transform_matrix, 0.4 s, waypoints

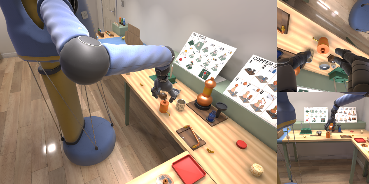R 667 -290 140, 20 29 -94, -83 56 -1, 73, tips 0 -48 176, 15 48 178, -15 47 178. Base. Camera 487 -1094 765, 1 81 -59, 100 2 4
matrix: -0.518 -0.832 0.199 0.667 -0.780 0.555 0.289 -0.290 -0.351 -0.006 -0.936 0.140; gripper: 0.073; thumb: 0.000 -0.048 0.176; index: 0.015 0.048 0.178; middle: -0.015 0.047 0.178
base: 0.000 0.000 0.000

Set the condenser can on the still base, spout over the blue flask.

matrix: -0.514 -0.836 0.192 0.677 -0.784 0.548 0.291 -0.279 -0.348 -0.001 -0.937 0.099; gripper: 0.074; index: 0.015 0.046 0.178; middle: -0.015 0.046 0.178
base: 0.000 0.000 -0.001
